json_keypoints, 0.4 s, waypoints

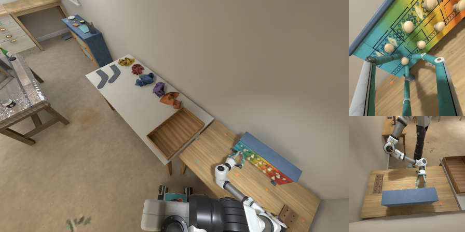R 442 -520 923, 62 -72 -30, -41 3 -91, 35, tips 0 -25 200, 20 11 199, -21 12 199. Base. Camera 40 -4 2042, 55 5 -84, 8 -100 0
{"arm": {"points": [367.7, -433.1, 958.7, 453.6, -520.7, 947.9, 430.9, -519.3, 897.5], "thumb": [0.0, -25.3, 199.7], "index": [20.0, 11.4, 199.5], "middle": [-20.5, 12.0, 199.4]}, "base": [0.0, 0.0, 0.000]}

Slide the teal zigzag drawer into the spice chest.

{"arm": {"points": [359.2, -422.1, 942.3, 446.1, -509.4, 956.1, 427.8, -514.6, 896.4], "thumb": [0.0, -35.7, 202.1], "index": [19.7, 11.5, 199.0], "middle": [-20.7, 12.0, 199.4]}, "base": [0.1, 0.0, 0.000]}
